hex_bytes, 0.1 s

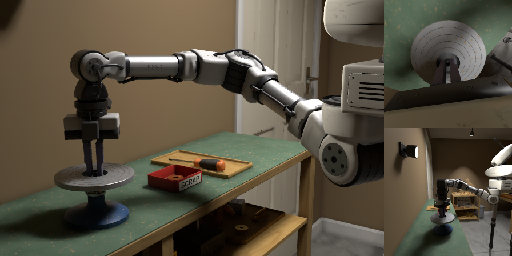R -212 294 968, 0 100 1, 100 0 8, 10. Base. Camera 405, 0 21 98, 100 1 0

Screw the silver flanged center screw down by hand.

7FE7FB8017FA801AA9EEF800800800
